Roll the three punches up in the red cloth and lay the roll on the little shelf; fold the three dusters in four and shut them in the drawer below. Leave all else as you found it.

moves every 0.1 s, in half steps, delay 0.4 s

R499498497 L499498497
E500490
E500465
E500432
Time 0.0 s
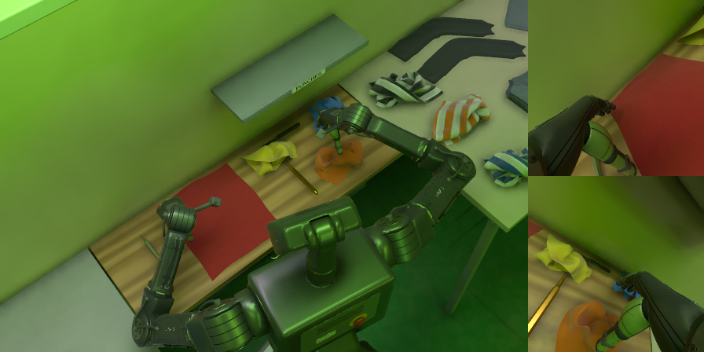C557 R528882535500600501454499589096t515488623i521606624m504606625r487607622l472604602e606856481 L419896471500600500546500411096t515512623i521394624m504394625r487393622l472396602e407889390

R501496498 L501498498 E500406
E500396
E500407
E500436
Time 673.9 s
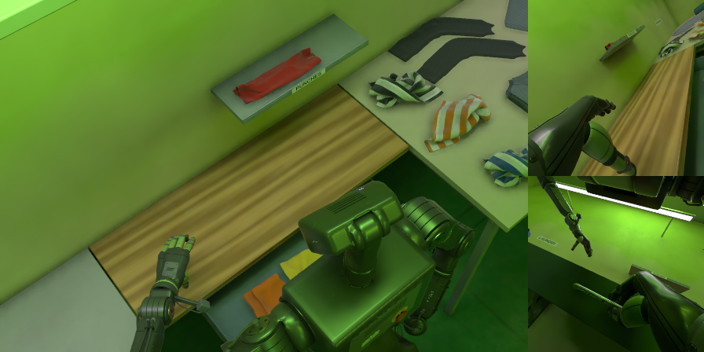C557 R534933433413527541476404512000t516541624i528551626m505545620r490540562l479539556e605884447 L429872428506588546488547412096t515512623i521394624m504394625r487393622l472396603e416822313

Ri491484493r500501498l500501498
hold
hold
Rt503526488r499501499l500501499
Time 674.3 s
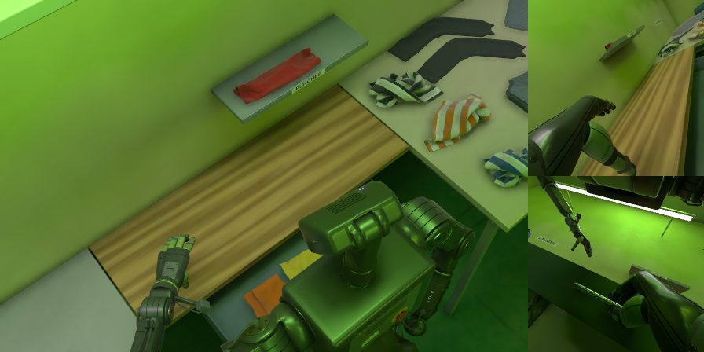C557 R534933433413526541476404512000t516541624i528551626m505545620r490541557l479540552e605884447 L429872428506588546488547412096t515512623i521394624m504394625r487393622l472396603e416822313

hold
hold
Ri491483492r500502499l500501499
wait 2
R499494502
R496494507
R490496513i497485494
R486496522i498486494
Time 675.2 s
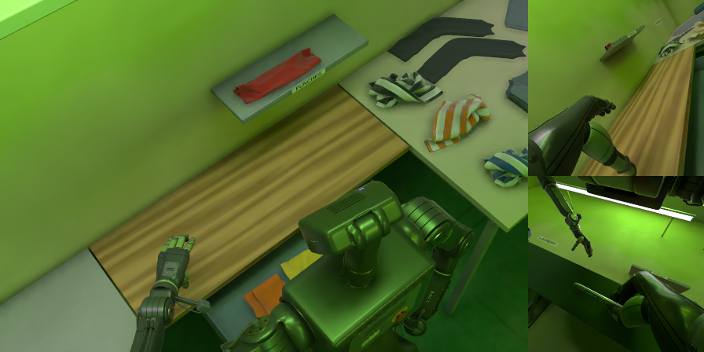C557 R534933433413527541476404512000t516541623i522550625m505545620r490543556l478542550e605884447 L429872428506588546488547412096t515512623i521394624m504394625r487393622l472396603e416822313

R479496529
R474496534
R471496539
R472498542i502484493
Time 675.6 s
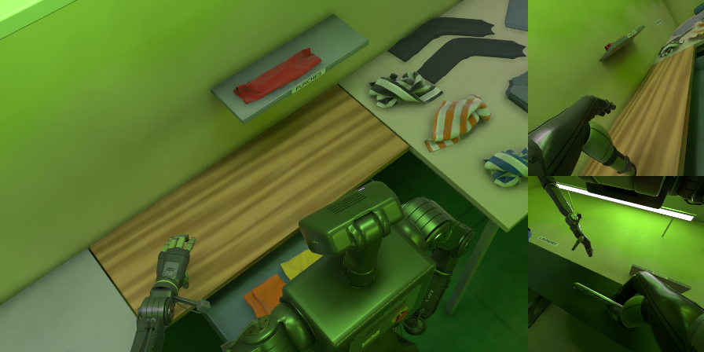C557 R533933434413526541476404511000t517541623i526549625m505545620r490544556l478542550e605884448 L429872428506588546488547412096t515512623i521394624m504394625r487393622l472396603e416822313

R471498543t503526488
R469498542
R470498541t501525489i498486494
R470498541
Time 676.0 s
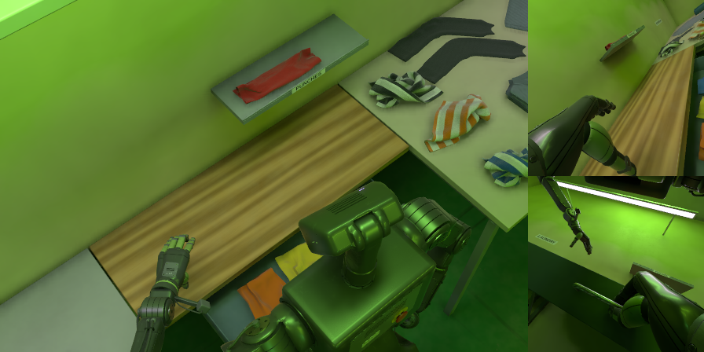C557 R527933440413526541476404512000t515541623i517550625m505545620r490544556l478542550e603883451 L429872428506588546488547412096t515512623i521394624m504394625r487393622l472396603e416822313

R470498541
R469498542i500485493
R469498542
R469498542t500525489
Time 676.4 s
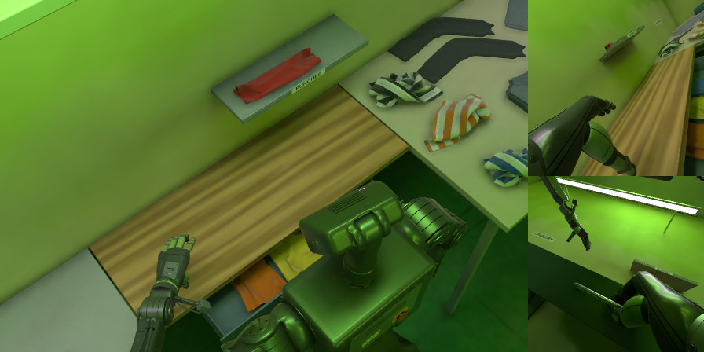C557 R521933448413526541477404512000t516541623i520550625m505545620r490544556l478542550e600883454 L429872428506588546488547412096t515512623i521394624m504394625r487393622l472396603e416822313

R469498538i494490495
R469498538t500526488i495494497
R469498538i496493497
R471496539t503525488i496488494
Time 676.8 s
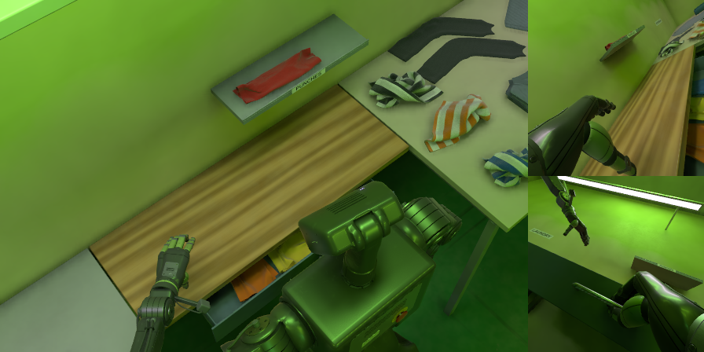C557 R515932457413526541477403512000t517541624i527548625m505544620r490544556l478542550e597882458 L429872428506588546488547412096t515512623i521394624m504394625r487393622l472396603e416822313

R474496534r500499500
R476496530
R481496526i498487494
R483496522i498486494
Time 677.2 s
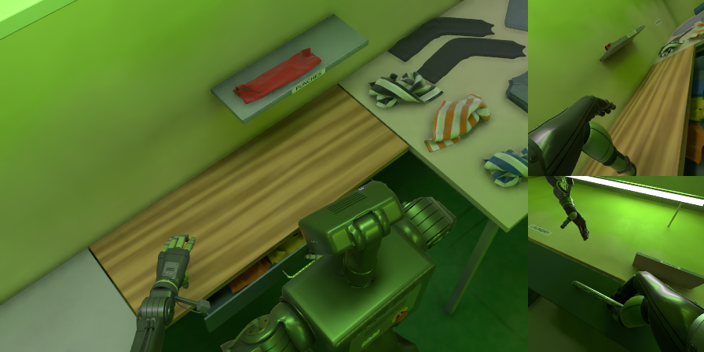C557 R509933464413527541476404511000t515542623i524548625m505545620r490544555l478542550e594882460 L429872428506588546488547412096t515512623i521394624m504394625r487393622l472396603e416822313

R485496519
R487496518i497487494
R489496515
R491496511i494490495
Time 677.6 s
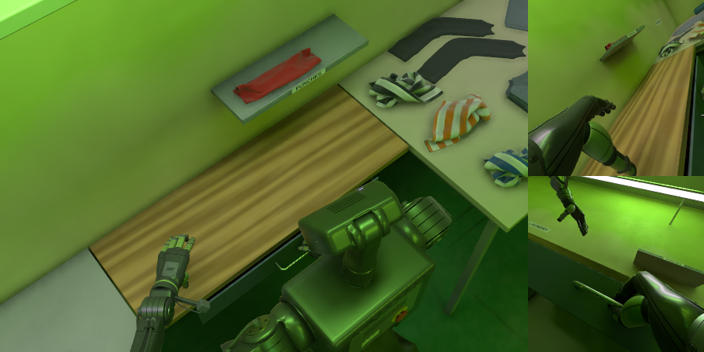C557 R505933470413527542476404511000t515542623i521549625m505545620r490544555l478542550e591882462 L429872428506588546488547412096t515512623i521394624m504394625r487393622l472396603e416822313

Rt503525488
R498496503
Ri500485493
Rt504525488
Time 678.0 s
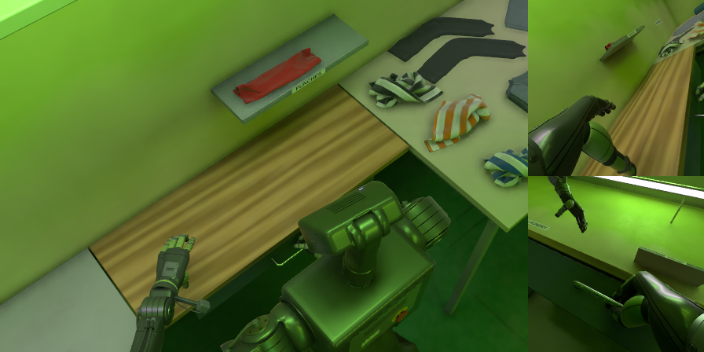C557 R502933473413527542476404511000t516542623i525546624m505545620r490544555l478542550e589882463 L429872428506588546488547412096t515512623i521394624m504394625r487393622l472396603e416822313

hold
Ri496488494
Ri496489495
hold
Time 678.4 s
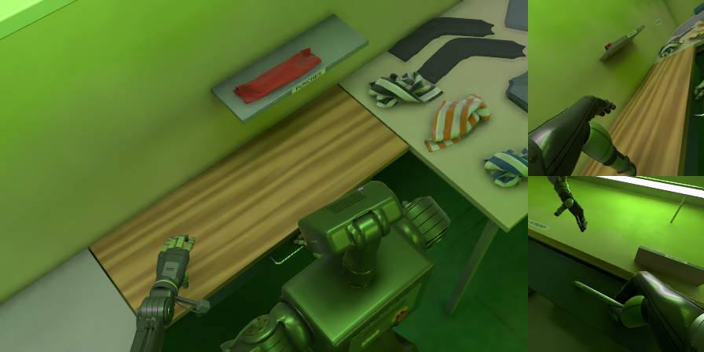C557 R502933474413527542476404511000t515542623i522549625m505545620r490544555l478542550e589882463 L429872428506588546488547412096t515512623i521394624m504394625r487393622l472396603e416822313

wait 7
Rt504525488
Ri494489495
hold
Ri493489494
Ri493488494
R503496499500498500500
hold
R500496500
hold
hold
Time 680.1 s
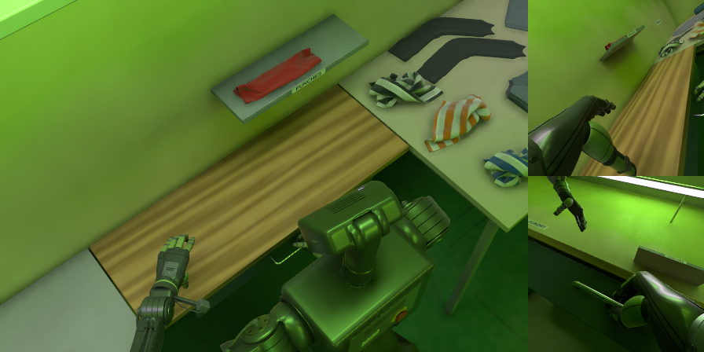C557 R502933474413526542476404511000t516542623i525546624m505545620r490544555l478542550e589882462 L429873428506588546488547412096t515512623i521394624m504394625r487393622l472396603e416822313

hold
hold
hold
Rt505525488
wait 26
R498498503499500502500i495487494
R496498507500500504500
R494498510500498504500
R491498511500498504500
R490500513502498505500
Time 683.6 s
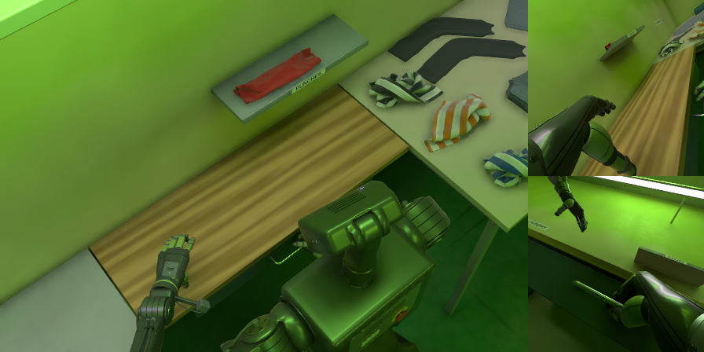C557 R502933474413526542476403511000t516542623i524547625m505545620r490544555l478542550e589883462 L429872428506588546488547412096t515512623i521394624m504394625r487393622l472396603e416822313

R491500511
R492500509
R495500509498500503500
R495500509
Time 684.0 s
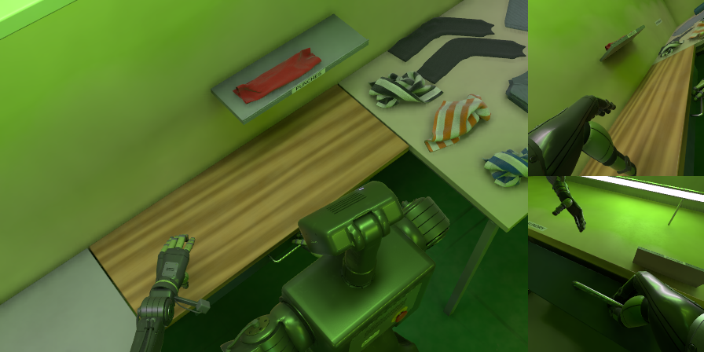C557 R500932476412522542480403509000t515542623i522548625m505545620r490544555l478542550e586883462 L429872428506588546488547412096t515512623i521394624m504394625r487393622l472396603e416822313

R496500507
R496500507497498501500
R497500505
R496500507
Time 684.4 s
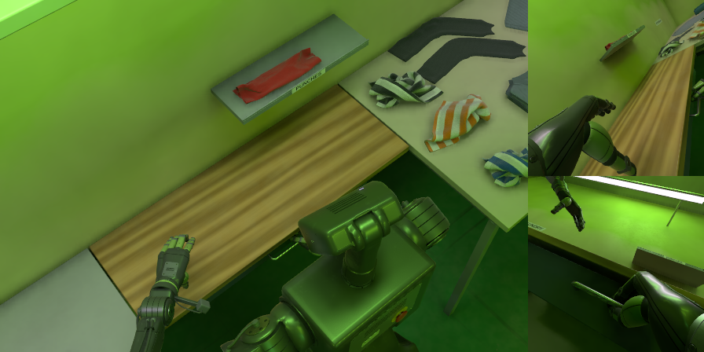C557 R499932478412521543481402508000t515542623i522548625m505545620r490544555l478542550e584884462 L429872428506588546488547412096t515512623i521394624m504394625r487393622l472396603e416822313

Rt505524489
R495500509
hold
hold
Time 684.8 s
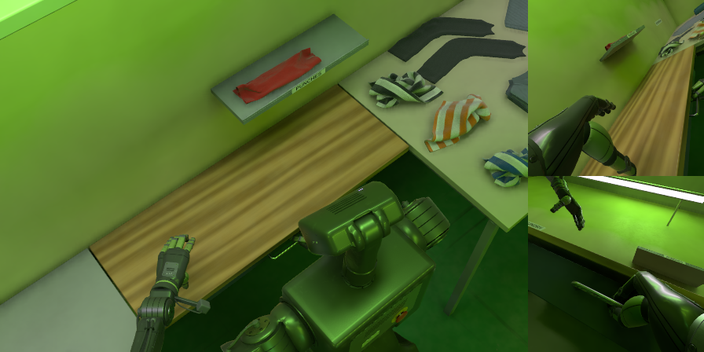C557 R498932478412522543480402508000t515542623i522548625m505545620r490544555l478542550e584884462 L429872428506588546488547412096t515512623i521394624m504394625r487393622l472396603e416822313

hold
hold
hold
Rt504525489
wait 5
Ri497487494
hold
hold
Rt503525488i494489495
Ri494490495
hold
Ri494488494
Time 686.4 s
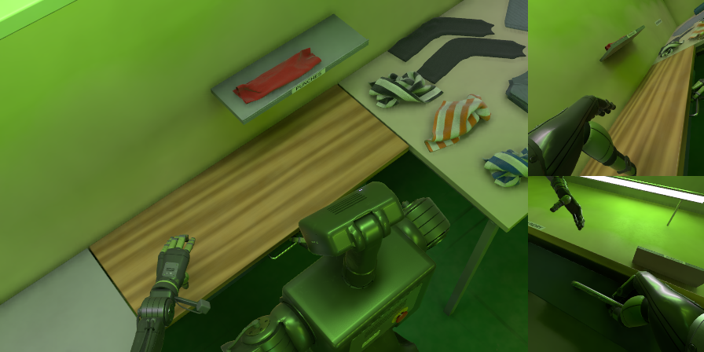C557 R498932479412522543480402509000t516542623i525547625m505544620r490544555l478542550e584884462 L429872428506588546488547412096t515512623i521394624m504394625r487393622l472396603e416822313

R496502507
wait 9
R498502503t502515494i496493497
R501502503t500503499i499499500m500499500
R504500500t500498500i500502501m500502500
R505500498t500497500i501504501m500504500
Rt500492500i501509501m500510502r500499501l500499501
Rt499479500i501523499m500517503r500499502l500499503
Rt499482500i498528497m501518504r500499505l501497504
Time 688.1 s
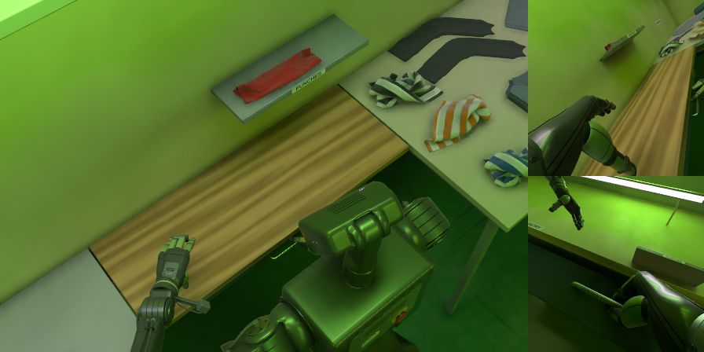C557 R498932479412521543481402509000t516540623i525547625m505544620r490544555l478542550e584884462 L429872428506588546488547412096t515512623i521394624m504394625r487393622l472396603e416822313

R502500501t499491501i499517499m501520505r500497505l501498506
Ri498505500m502521505r500498507l501499503
Rm502520504r500500505l500500502
Rm501518504r500500505l500500502
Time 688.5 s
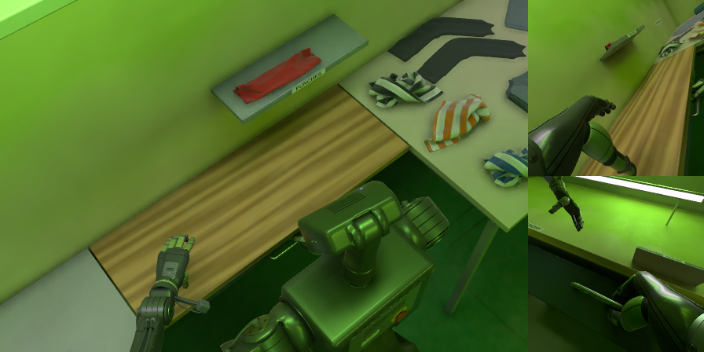C557 R499932478412521542481402509017t516526624i526561627m505555620r490542557l478541552e585884462 L429872428506588546488547412096t515512623i521394624m504394625r487393622l472396603e416822313

Ri500499500m501516504r500499505
Rm500515504r500499506
R501496503m500515503l501500502
R513494493m500515503r499501506
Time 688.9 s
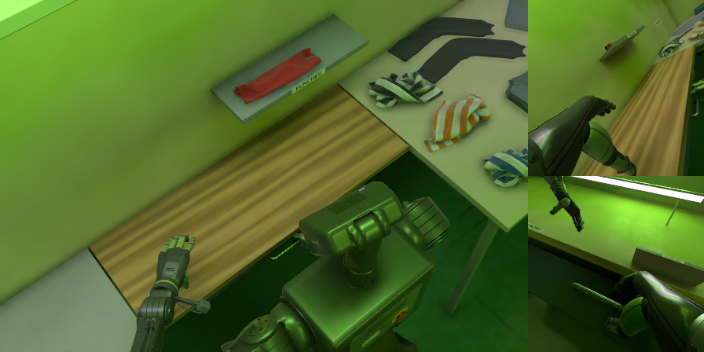C557 R500933477412522542481402509034t515522625i523572625m507569623r490541562l478539556e585884462 L429872428506588546488547412096t515512623i521394624m504394625r487393622l472396603e416822313

R531492481
R551490467m500509501r500501500
R561490461499498497500m499502500r500500498
R557486463498498492500m499490499
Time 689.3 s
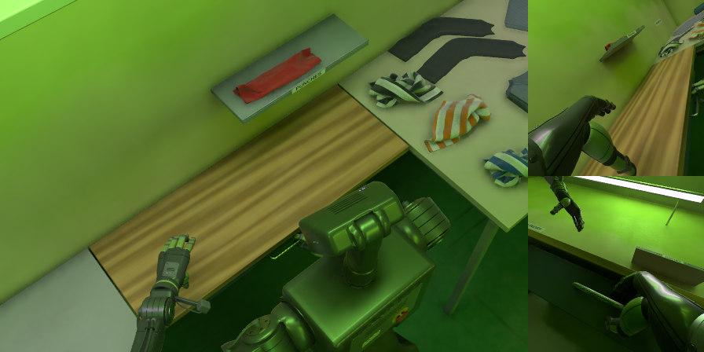C557 R501933477412522542480402509036t515522625i524571625m507574626r490539567l479539559e586884462 L429872428506588546488547412096t515512623i521394624m504394625r487393622l472396603e416822313

R543486473496498491500m500488498r500500498
R520492488m500490498
hold
R500498500
